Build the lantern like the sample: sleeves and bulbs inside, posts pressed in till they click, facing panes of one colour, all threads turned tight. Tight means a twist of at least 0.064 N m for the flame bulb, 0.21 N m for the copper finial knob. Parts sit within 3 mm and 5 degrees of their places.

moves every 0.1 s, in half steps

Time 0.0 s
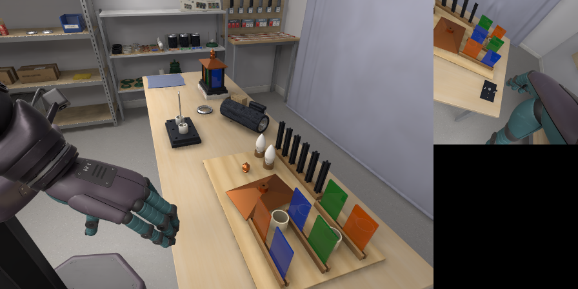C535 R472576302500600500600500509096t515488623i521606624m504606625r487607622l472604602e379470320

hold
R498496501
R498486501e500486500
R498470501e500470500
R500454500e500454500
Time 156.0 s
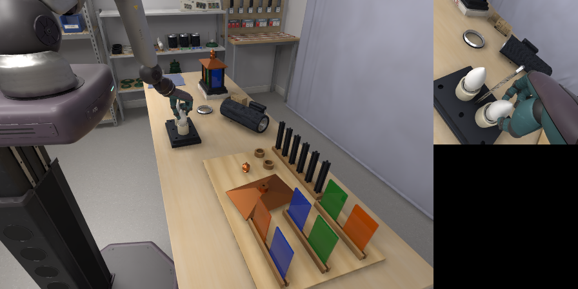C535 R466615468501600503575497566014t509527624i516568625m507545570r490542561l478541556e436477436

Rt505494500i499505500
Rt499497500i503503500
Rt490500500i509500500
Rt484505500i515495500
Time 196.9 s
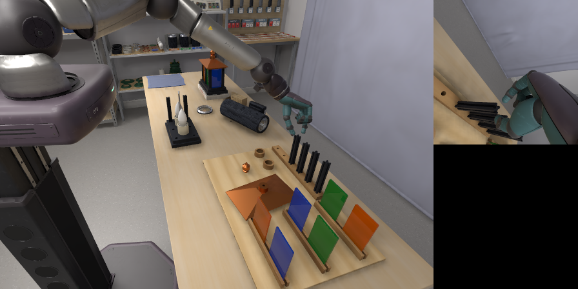C535 R572604420515588454595500532014t515526624i515567626m506544574r490540566l479538560e463510434

hold
R499516496
R499532496500502500500
R499546496
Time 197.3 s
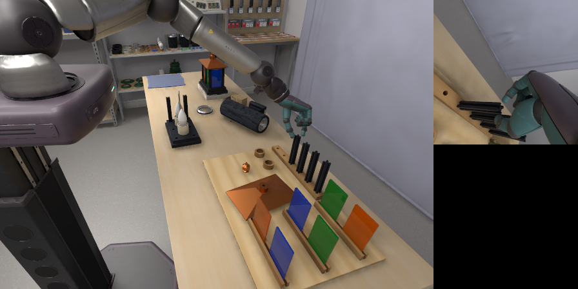C535 R572607419515588454595500531014t515526624i515567626m506544574r490540566l479538560e464512434

R499544498
R499530498
hold
hold
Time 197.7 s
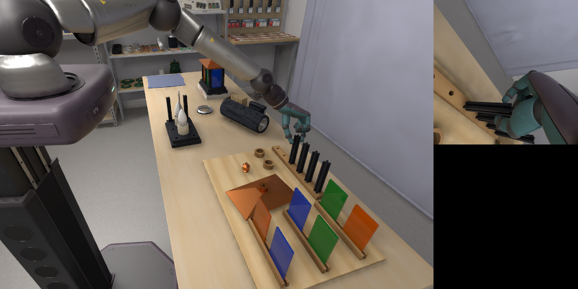C535 R572612419515588454595500531014t515526624i515567626m506544574r490540566l479538560e464518434

Rt500505500i500495500
hold
Ri500494500
Rt500504500i501494500
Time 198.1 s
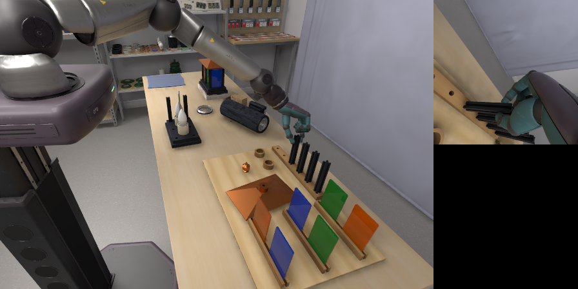C535 R572612419515588454595500531006t515531624i516561626m506544574r490540566l479538560e464518434

Rt500504500i501494500
Rt500502500i500497500
R497498497t500504499i500495498
Rt501508497i501491496m500500497r500500497l501501498
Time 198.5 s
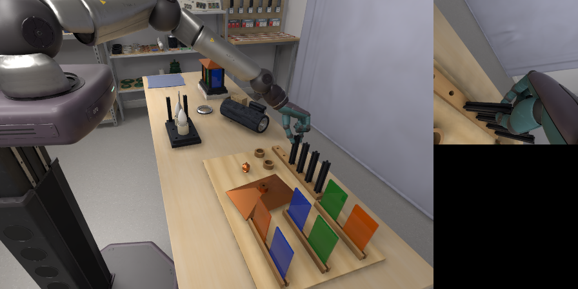C535 R572612419515588454595500531005t515532625i516559626m506544574r490540566l479539560e464518434

Rt501509497l501500497
Rt501510497i502491497m500500497r500500497l501500497
Rm500500497r500500497l501500497
Ri501491498m500500497r500500497
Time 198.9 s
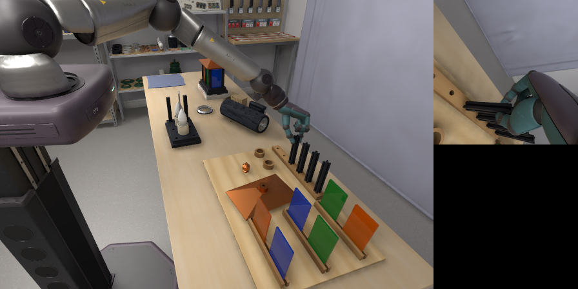C535 R572612419515588454595500531004t515532624i516558625m506544570r490540561l480539556e464518434

Rm500500497r500500497l500500498
Rm500500497r500500497l500500498
hold
R497486499m500500497r500501498l500501498
R497466499
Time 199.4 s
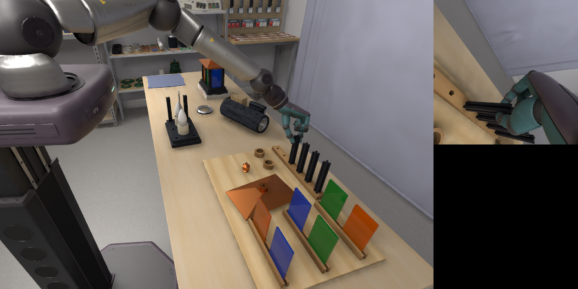C535 R572612419515588454595500531004t516532624i516558626m506544566r490540558l479539553e464517434

R492438507500496500500
R482410517500492500500m500501498r499501499l500501499
R466398535500482500500
R444404558500470500500
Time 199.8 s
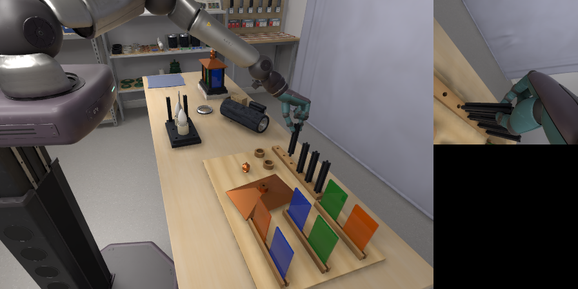C535 R570600422517588455594500535004t515532624i516558626m506545563r490541557l478541552e461505435

R421422576500460500500t500509498m500500499r500501499l500501499
R407436585500454500500
R400446585501452502500
R395448581501452502500
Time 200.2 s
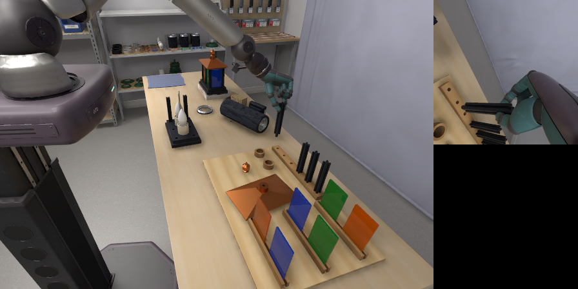C535 R556588436528588460582500557004t515532624i516558626m506545563r490542556l478542551e454483432

R392450578501452502500
R388448573500452500500
R384450570500452500500
R381450565500452500500
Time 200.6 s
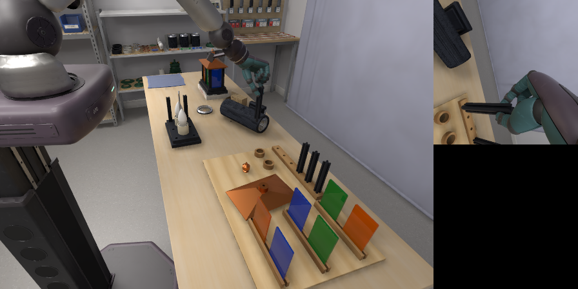C535 R538580449537588469563500578004t515532624i516558626m506545563r490542556l478542551e448466424

R377450560501452502500
R375450556501452502500
R373450550501452502500
R372452546500452500500
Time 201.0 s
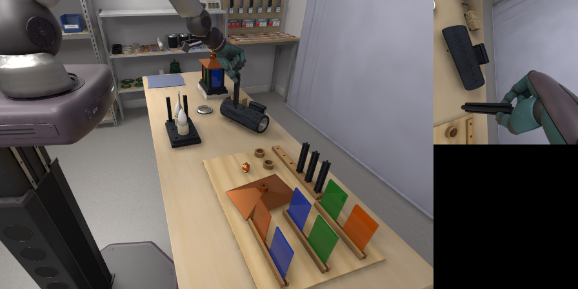C535 R518572460544588481539500592004t515532624i516558626m506545563r490542556l478542551e442454414

R370452541500454500500
R369454537501456502500
R369452531501456502500
R367452527501456502500
